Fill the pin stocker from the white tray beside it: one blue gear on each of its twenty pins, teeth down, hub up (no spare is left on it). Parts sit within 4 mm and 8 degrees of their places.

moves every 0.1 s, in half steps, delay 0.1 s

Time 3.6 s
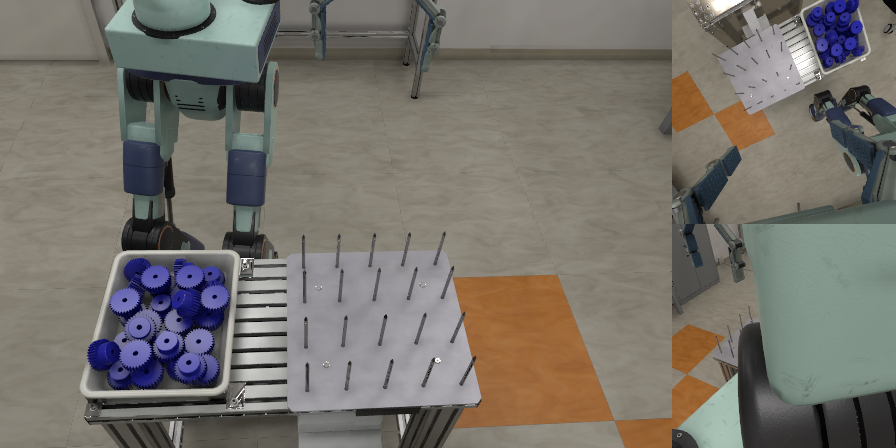C550 R522613422499600500401499511138e454508463

B497538517
B498538517
B498538516
B498537516
B498537516
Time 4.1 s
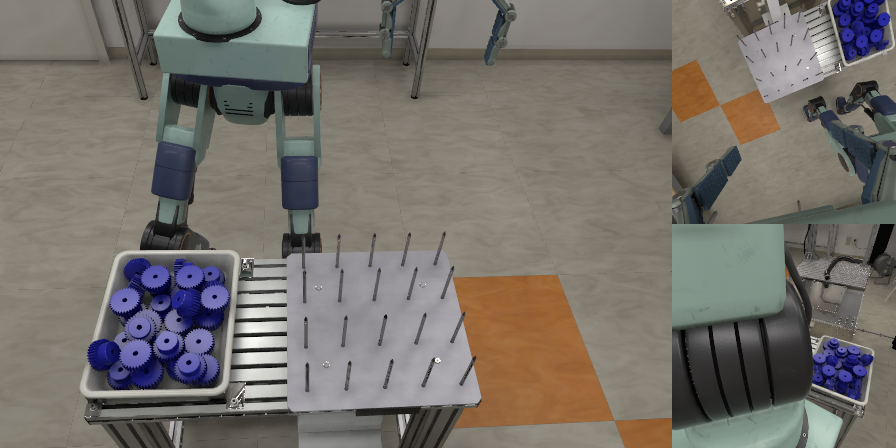C550 R545613426499600500400499505138e472508464

B498536516
B498534515
B498532514
B498531514
B499528512
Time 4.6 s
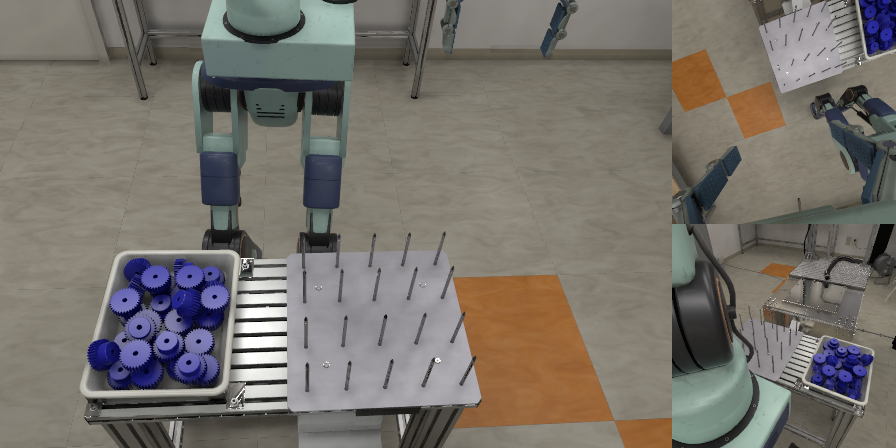C550 R569613432499600500400499499138e496508465

B499525511
B499521510
B499518508
B499514506
B499511505
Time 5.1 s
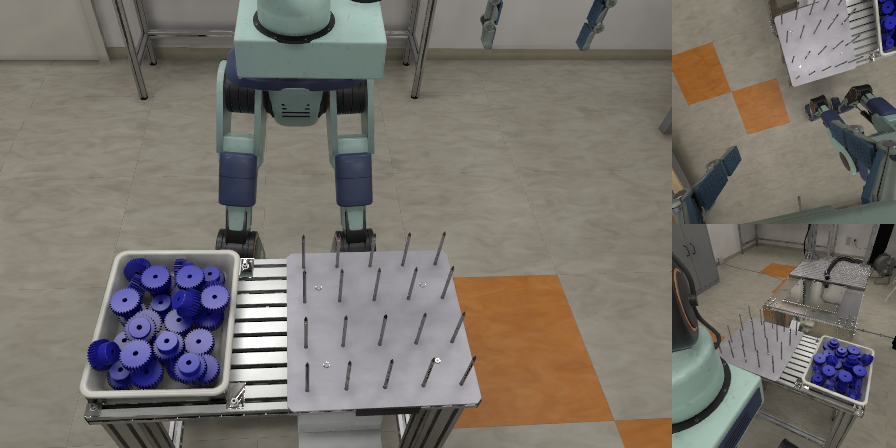C550 R583613436499600500400499496138e508508467

B500507503
B500504502
hold
hold
hold
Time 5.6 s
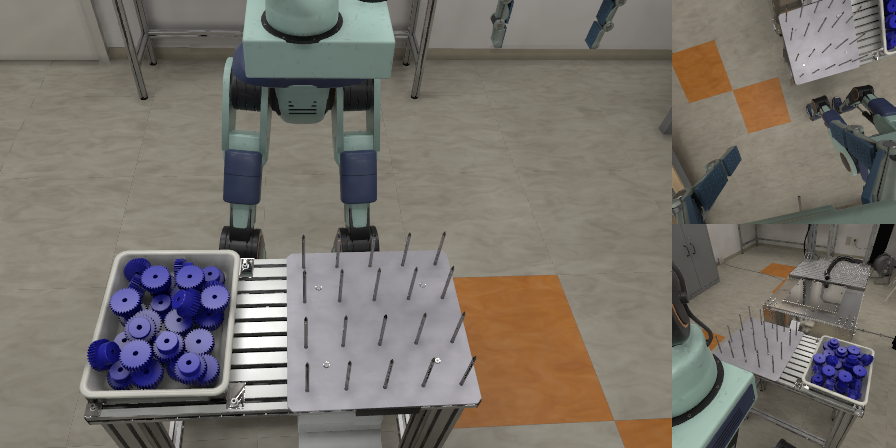C550 R585613437499600500400499495138e510508467

hold
hold
R487482494498500500500
R469470484496500501460
R441494468494500499460
R416528454494500499460
